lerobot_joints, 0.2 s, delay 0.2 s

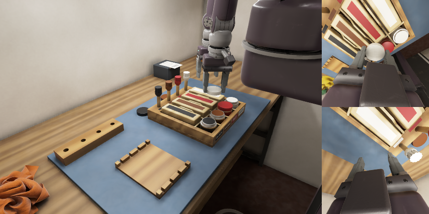R joints 7 51 19 104 1 6 -146, 410 -234 926, 1 0 -100, 68 74 1, 71. L joints -49 40 34 93 -2 13 -1, 298 -79 944, 0 1 -100, -79 -61 -1, 54. Torso joints 871. Base. Camera -7 579 1276, 56 -66 -50, -77 -64 -2
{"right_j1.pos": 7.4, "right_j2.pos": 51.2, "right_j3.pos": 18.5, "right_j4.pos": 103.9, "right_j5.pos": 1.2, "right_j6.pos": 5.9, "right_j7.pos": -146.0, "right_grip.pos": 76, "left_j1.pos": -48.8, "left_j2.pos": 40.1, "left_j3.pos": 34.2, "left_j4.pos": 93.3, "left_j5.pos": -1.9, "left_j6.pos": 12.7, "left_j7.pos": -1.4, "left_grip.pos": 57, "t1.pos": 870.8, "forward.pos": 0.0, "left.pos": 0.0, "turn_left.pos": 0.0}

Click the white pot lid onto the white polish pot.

{"right_j1.pos": 8.7, "right_j2.pos": 53.3, "right_j3.pos": 17.8, "right_j4.pos": 100.8, "right_j5.pos": 0.5, "right_j6.pos": 7.3, "right_j7.pos": -152.4, "right_grip.pos": 76, "left_j1.pos": -60.1, "left_j2.pos": 47.6, "left_j3.pos": 29.9, "left_j4.pos": 83.7, "left_j5.pos": -0.5, "left_j6.pos": 18.8, "left_j7.pos": 16.1, "left_grip.pos": 47, "t1.pos": 870.8, "forward.pos": 0.0, "left.pos": 0.1, "turn_left.pos": 0.0}
